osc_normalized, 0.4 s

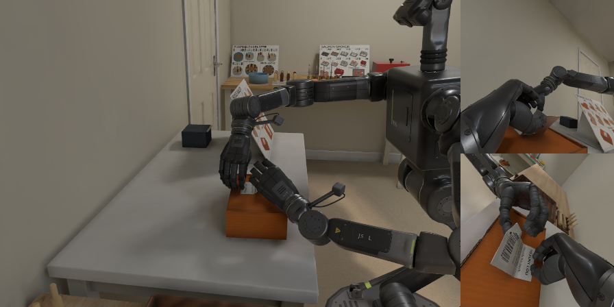R 560 133 891, 0 1 -100, 22 98 1, 13, tips 15 35 122, 21 62 124, 4 65 124, -12 68 122, -27 69 110. L 485 162 942, 25 -96 -15, -64 -5 -77, 24, tips 15 -25 124, 21 -64 125, 4 -65 125, -12 -65 121, -28 -67 109. Base. Camera 524 1074 1330, 7 -94 -35, -100 -7 -1

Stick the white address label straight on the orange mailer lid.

[0.000, 0.000, 0.000, 0.000, 0.000, 0.000, 0.50, 0.000, 0.000, 0.000, 0.000, 0.000, 0.000, 0.000, 0.000, 0.000, 0.000, 0.000, 0.000, 0.000, 0.000, 0.000, -0.074, 0.011, -0.010, 0.014, -0.014, -0.013, 0.58, 0.003, -0.025, 0.000, 0.000, 0.000, 0.000, 0.000, 0.000, 0.000, 0.000, 0.000, 0.000, 0.000, 0.000, 0.000, 0.000, 0.000, 0.000]
